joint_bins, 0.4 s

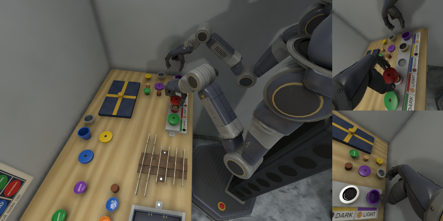R joints -3 25 -13 94 3 -81 5, 543 -88 102, 1 0 -100, 98 21 1, 54, tips 15 12 124, 24 81 126, 6 81 125, -10 40 66, -21 39 60. L joints -7 -1 -6 124 4 -86 -6, 396 107 103, 2 -1 -100, -94 34 -2, 50, tips 15 -14 124, 24 -79 126, 6 -79 125, -10 -42 58, -22 -41 53. Torso joints 565. Base. Camera 162 528 595, 36 -53 -77, -80 -60 4

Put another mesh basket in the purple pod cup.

115 164 128 64 123 155 147 145 128 128 128 128 128 128 128 128 128 128 128 128 128 128 128 128 128 128 129 128 128 128 94 128 128 128 128 128 128 128 128 128 128 128 128 128 128 128 128 128 128 128
